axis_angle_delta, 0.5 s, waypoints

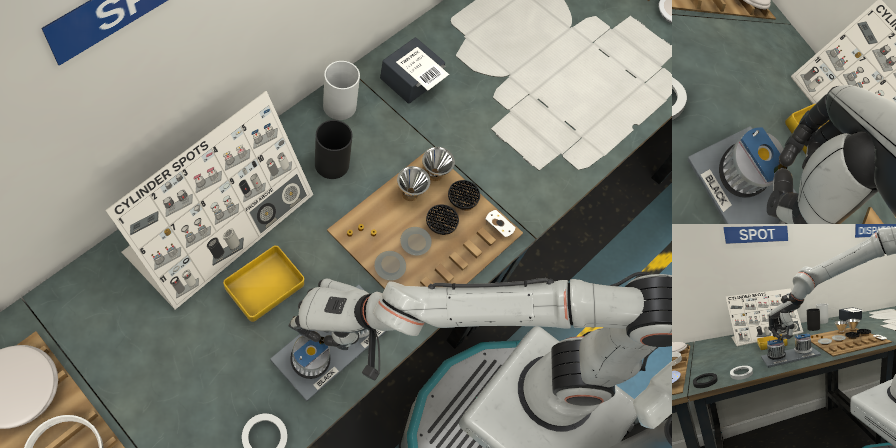R 501 296 87, 0 1 -100, 94 35 1, 0, tips 24 51 154, 26 79 157, 9 62 94, -14 60 84, -31 57 76. Base. Camera 214 678 1566, 26 -36 -89, -76 -65 4

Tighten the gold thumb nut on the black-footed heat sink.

position: -0.1 0.0 -0.1; rotation: 0.00 0.00 -1.00 21.4; thumb: 0.3 1.0 -0.4; index: 0.2 -1.0 -0.5; middle: 0.0 0.0 0.0; ring: 0.0 0.0 -0.1; little: 0.1 0.1 -0.1
base: 0.0 0.0 0.0
